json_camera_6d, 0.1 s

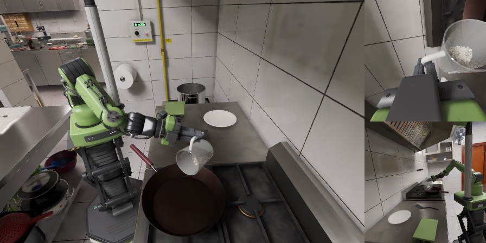R 55 53 652, 96 20 18, -26 86 43, 11. Camera 672, -4 -84 -54
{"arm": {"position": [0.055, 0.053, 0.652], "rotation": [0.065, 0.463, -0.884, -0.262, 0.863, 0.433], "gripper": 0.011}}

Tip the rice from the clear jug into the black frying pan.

{"arm": {"position": [0.046, 0.075, 0.632], "rotation": [0.107, 0.565, -0.818, -0.160, 0.822, 0.547], "gripper": 0.000}}
